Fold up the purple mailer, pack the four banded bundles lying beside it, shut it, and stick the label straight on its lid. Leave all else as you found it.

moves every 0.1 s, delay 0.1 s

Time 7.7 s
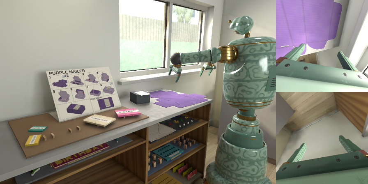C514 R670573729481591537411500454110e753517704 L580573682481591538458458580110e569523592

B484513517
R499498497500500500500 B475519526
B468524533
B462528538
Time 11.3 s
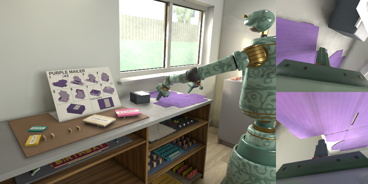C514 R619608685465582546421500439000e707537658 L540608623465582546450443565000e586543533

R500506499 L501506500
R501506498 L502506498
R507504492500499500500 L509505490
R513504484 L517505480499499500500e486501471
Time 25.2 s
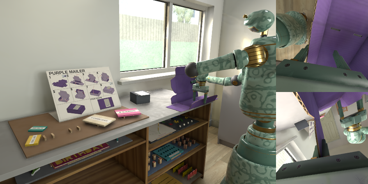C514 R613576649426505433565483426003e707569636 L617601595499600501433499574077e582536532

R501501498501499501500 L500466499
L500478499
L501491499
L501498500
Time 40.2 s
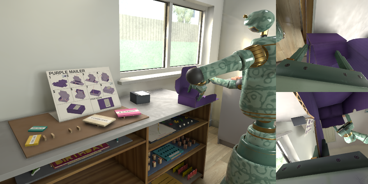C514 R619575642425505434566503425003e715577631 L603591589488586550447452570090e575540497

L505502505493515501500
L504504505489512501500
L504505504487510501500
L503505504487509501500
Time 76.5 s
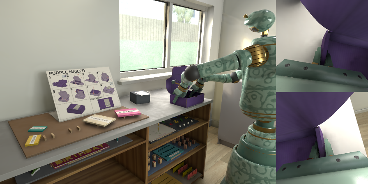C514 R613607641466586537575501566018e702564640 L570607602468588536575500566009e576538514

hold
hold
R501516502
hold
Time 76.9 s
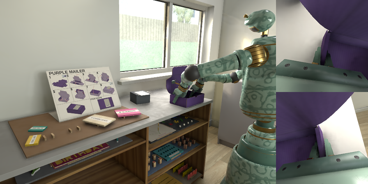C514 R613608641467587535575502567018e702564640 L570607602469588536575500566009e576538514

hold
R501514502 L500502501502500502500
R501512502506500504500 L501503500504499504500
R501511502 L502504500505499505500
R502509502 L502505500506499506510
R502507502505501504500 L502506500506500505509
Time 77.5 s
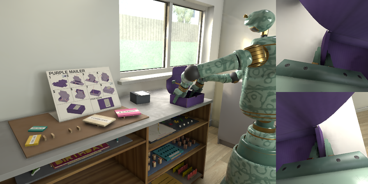C514 R613607641467588535574501567018e702564640 L570606601468587536575500567009e576538513

R501506502 L501507500505500504500
R501505502504500503500 L501509499
R501503501 L501512499
R502502501503500502500 L501515499
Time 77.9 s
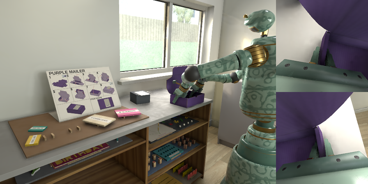C514 R613607641466587536575501566018e702564640 L571606602466586539575500566018e576539512

R502501500 L501517499
R501500500 L501519499
R500500500501499501500 L501521499
L500520499
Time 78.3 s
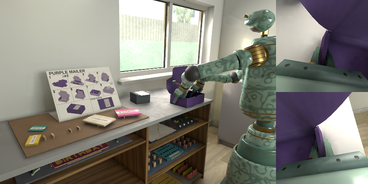C514 R614606641466586537575501566018e702564640 L571607602468587538575499566018e576539513

R499499500 L500520499
hold
hold
hold
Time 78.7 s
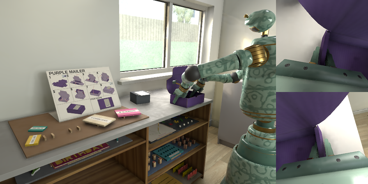C514 R614606641465586538575501567018e703564640 L571607602467587537575500566018e576539513

hold
R498502501
R497502502
hold
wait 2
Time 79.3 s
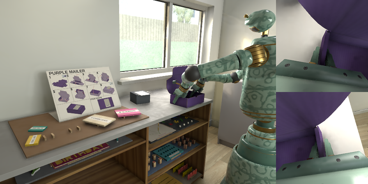C514 R614606641465586538575501567018e702564640 L571607602467587537575500566018e576539513

R498500500500500500510 L500512499505498504510
R499497500 L501502499504498503500
R502483497497500497500 L503484496501499501500
R507469493494500494500 L506465493497498498500
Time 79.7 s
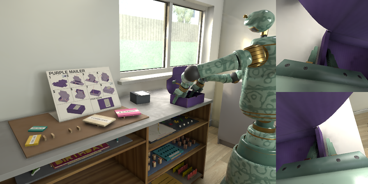C514 R613606641465586538575501567028e702564640 L571607601468588536575500566028e576538513

R510460491492500493500 L507454491495496495500
R513460493491502493500 L507457489494494493500
R520467499492509496500 L505467484497488492500e494473494
R528477506492516499503 L504476480500480492503e495480490
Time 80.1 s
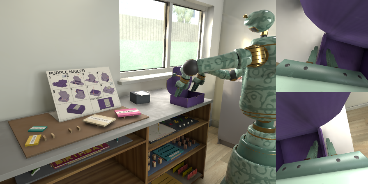C514 R617591638473592528575502566028e699559643 L574590597473592528571499570028e573528512

R535483510493521501500 L503482478502475493500
R537486513493524502500 L502485477502474493500
R537486514493525503500 L501487476502474493500
R538486513493525502505 L501487476503473493505
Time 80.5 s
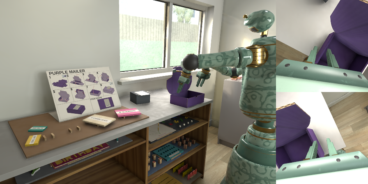C514 R631582642479595525590509542031e707554650 L575582588476594522544491589031e571522506

R538487513493525502500e532483516 L502487476503473493500
R538487513493525502503e534483514 L502486477503473493500
R538487513493525502500 L502486477502473493500
R538486513493525503503 L502487477502473493505
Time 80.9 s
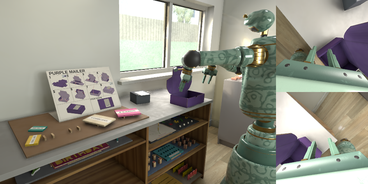C514 R647576647483596522599516506039e721547657 L575576578478596518505483598036e571517498

R538487513493524503500 L501487477503473493500
R538487513493524502500 L501487477503473493503
R537486513492525502500 L502486477502474493500
R537486513493525503505 L502487477502474493503
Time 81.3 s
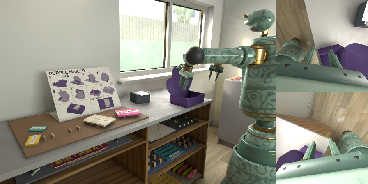C514 R663571653486597518593519470042e738538661 L576570568482597514464480591044e571512490

R536486513493524502500 L502487478502474493500
R533487511494522502500 L502488480502476494500
R521492507496514501500 L501492487501485496500
R509497503498506500500 L501497494500494498500
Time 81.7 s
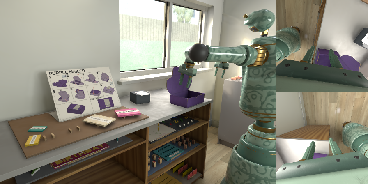C514 R678565658487598513576518437047e755528660 L577565559486598512431482570047e573508481

L500500499500499500500
hold
hold
hold
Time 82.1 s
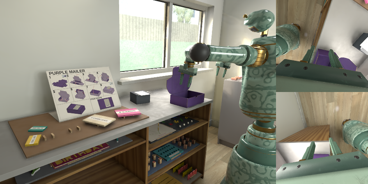C514 R680564659487598512572517433047e757527660 L577564558487598512427483567047e573508479

hold
hold
R502500499
hold
hold
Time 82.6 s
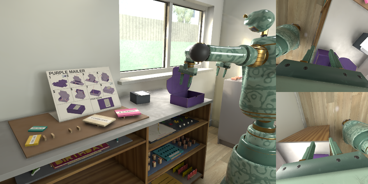C514 R680564659487598512572517433047e757527660 L577564558487598512428483567047e573508480

hold
B501503503
R501499499 B502512511
L499500499 B504525523
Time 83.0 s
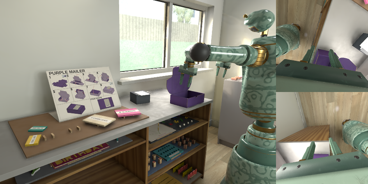C514 R679564659487598512573517434047e757527660 L576564557487598511427482566047e573508479

B506538535
B508549545
B509556551
B509560554
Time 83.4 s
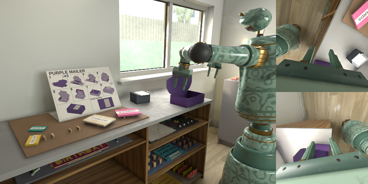C514 R651564643486598510580517442047e732527654 L560564531486598510420483558047e567508457

B509559554
B508554550
L501499500 B507547543
B506536533
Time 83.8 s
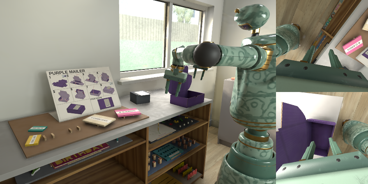C514 R615564617485599508588517455047e693527641 L543564492485598508412483545047e561508420

B504523521
hold
R502501503
hold
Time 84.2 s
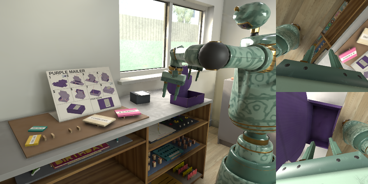C514 R604564607484599507590517460047e677527633 L538564478484598507410483540047e560508403

hold
hold
R500499499
hold
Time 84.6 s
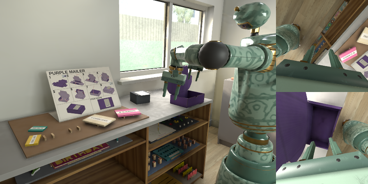C514 R604564608484599507590517460047e677527633 L539564479484598507410483540047e560508404

hold
hold
hold
R500503500 L500503500e499505501
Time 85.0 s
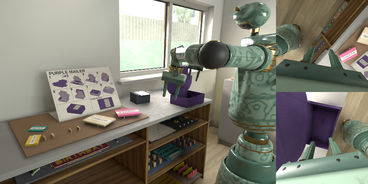C514 R604564608484598507590517460047e677527633 L539564479484598507410483540047e560508404

R500510500e500504502 L500510500e497518500
R500519500e500509504 L500519500e496529500
R499524500e500515504 L500525500500500499500e495534500
R500525500e499518503 L500526500e495533500
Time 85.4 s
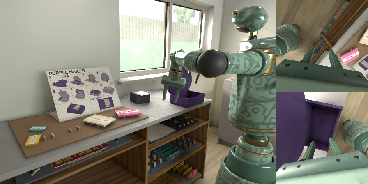C514 R604570608484599507590517460047e677529634 L539570479484599507410483540047e559515404

R501523500e499518503 L500523500e495531499
R501517500e499517504 L501516500500500501500e495527499
R501508500e499510502 L501507499e497518499
Le499508500
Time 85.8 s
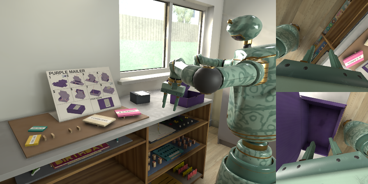C514 R604579608484599507590517460047e677537636 L539579479484599507410483540047e557528403

R502498499
hold
hold
L499500501501498500529
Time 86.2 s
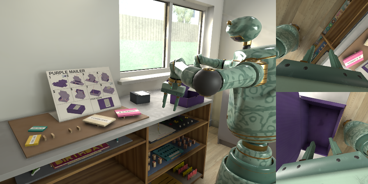C514 R604579608484598507590517460047e677538636 L539579479484598507410483540047e557530403

L492499502506490497500
L484499504512481494500
R500500500 L480499505515477493500
L479498506515476494500
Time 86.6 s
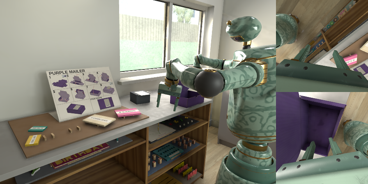C514 R604579608484598507590517460047e677538636 L534579480488598516403485520076e558531402

L478498506515476494500
L478498506516476493500
L478497505516476493500
L478497505515476494500
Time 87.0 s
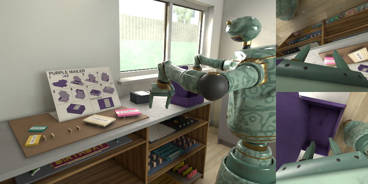C514 R604579608484598507590517460047e677538636 L523578483489593536403497478076e561533398

L478497506515476494500
L478497506515477494500
L477497504515477494500
L477497504515476493500
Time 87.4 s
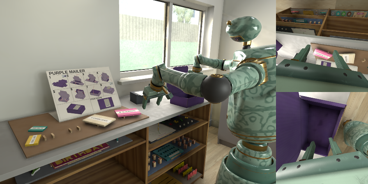C514 R604579608484598507590517460047e677538636 L515577485483586549414512450076e562535397

L477496504515476493500
L477497504515476494500
L476497504515476494500
L476496504516476494500
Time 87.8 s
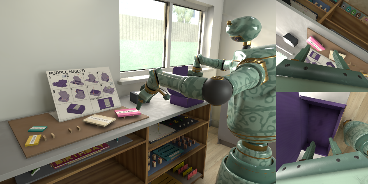C514 R604579608484598507590517460047e677538636 L504576487472576559439534428076e563536396

L476496503516476494500
L476497503515477493500
L476497503515477493500e497501504
L476496503515476494500
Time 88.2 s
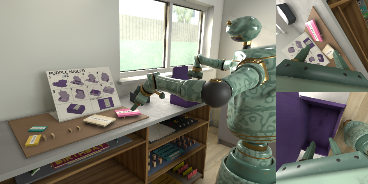C514 R604579608484598507590517460047e677538636 L493574489458565563471557423076e563538397

L477496502515476494500
L477497502515476493500
L476498502515476493500
L476499501514476494500
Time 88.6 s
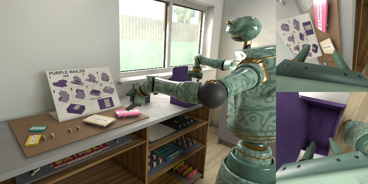C514 R604579608484598507590517460047e677537636 L483573490442556559505574433076e561540400

L477500501514477495500
L478502500514478495500
L479505500514479495500
L480508501513481496500
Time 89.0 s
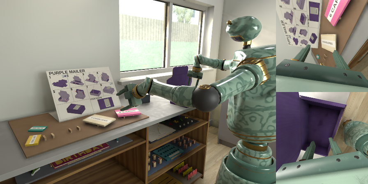C514 R604579608484598507590517460047e677537636 L473574490429550549530585457076e558545405

L483515501512484499500
L486523501510487501500
L490534502508492504500
L493540503505497507500e512540514
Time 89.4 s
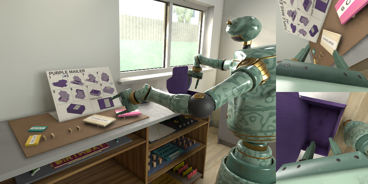C514 R604579608484598507590517460047e677537636 L466582491420544541539590479076e557554412

L498530502503500506500e512534511
L500514500e508518505
hold
hold
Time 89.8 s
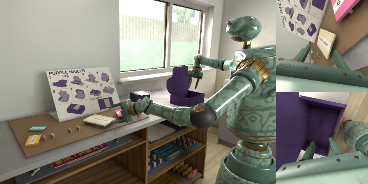C514 R604579608484598507590517460047e677538636 L464592491417537542534593484076e561566416

hold
L493506502500500502500e502510510
L486512505501500504500e502517519
L484513506502499504500
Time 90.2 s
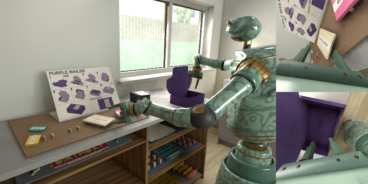C514 R605579608484598507590517460047e677537636 L462594492416536542532593484076e561568418

L484509507
L486503506
L488501506500500501460
L491500504500500501460
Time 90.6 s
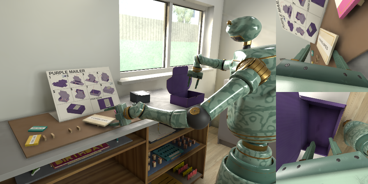C514 R605579608484598507590517460047e677538636 L456597495415533542529595485075e560571426

L497499502500500500460
L500498499500500500464
hold
hold
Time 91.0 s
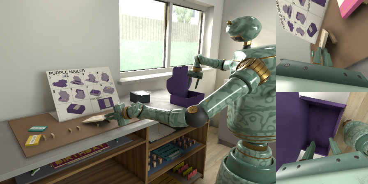C514 R605579608484598507590517460047e677538636 L454597496415532542529595485007e558571429

hold
L505488498
L510474495
L513463494500500499500
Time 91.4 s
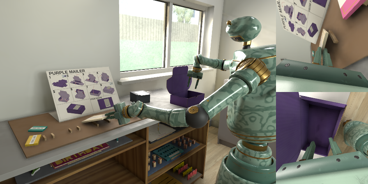C514 R604579608484599507590517460047e677538636 L455594495415532542529595485007e559571428

L514458494499500498500e497479477
L513456494499500498500e496475478
L513456493499500498500
L514457493499501498500
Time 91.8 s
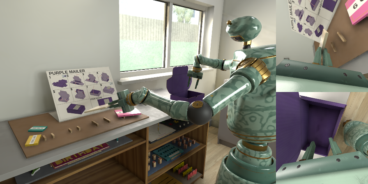C514 R604579608484598507590517460047e677537636 L461577492416535541531594484007e558563418

L513459494499501498500
L508473496
L503489499
hold
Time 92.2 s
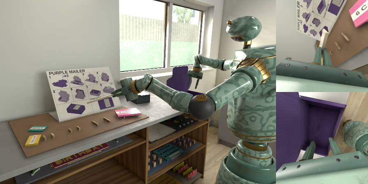C514 R605579608484598507590517460047e677537636 L466563490417538541533593483007e557555412

L500499500
hold
hold
B499499499
B495495490
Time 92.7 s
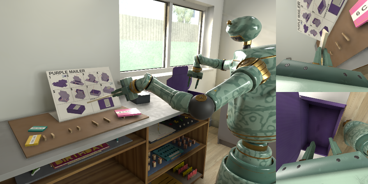C514 R604579608484598507590517460047e677537636 L465563490417537541533593483007e557555412

B487487475
B478479459
B471473448
B468470442
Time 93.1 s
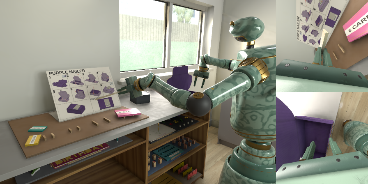C514 R623579616485599509586517452047e693538637 L475563511421537549532593480007e559555422

B469471444
B474476453
B482483467
B491491484
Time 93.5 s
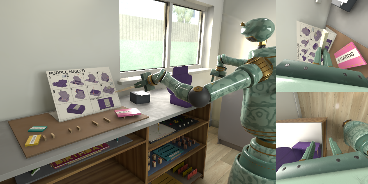C514 R660579627486598511578518439047e733537637 L496562546429537560528593475007e565555446

hold
hold
hold
hold
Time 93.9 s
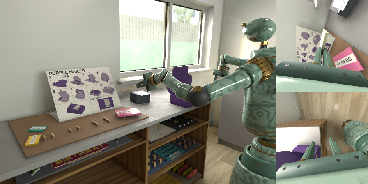C514 R662579627487598511577517438047e740537636 L498563549430537561528593475007e567555450

hold
hold
L518501502500511500500
L537502505500523500500
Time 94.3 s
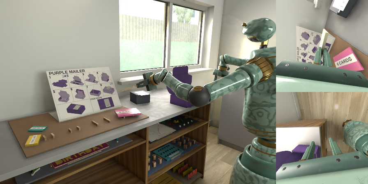C514 R663579627487598511577517438047e740537636 L499563549431537562527593474007e567555450

L546502504500528500500
L546501504500528499500
L546502504500528499500
L545502503500528499500
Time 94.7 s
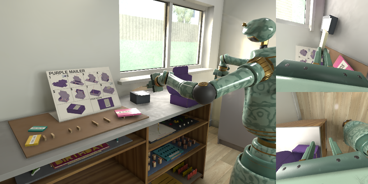C514 R663579627487598511577517438047e740537636 L518564551461538584515593465007e569549439

L545501502501527500500
L546501502501527500500
L546501502500528500500
L547501502500529500500
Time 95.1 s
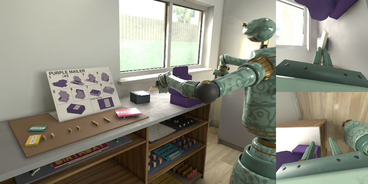C514 R663579627487598511577517438047e740537636 L537565552496538592501593462007e570546435

L546501504501528499500
L545501507501526499500
L542502514500524500500
L540503522499522501500
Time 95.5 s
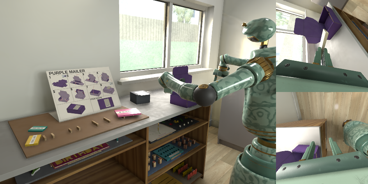C514 R663579627487598511577517438047e740537636 L556566554532537587487593465007e569551439

L536504534499518501500
L532505544498514501500
L530505551498512501500
L529504555498510502500e497500562
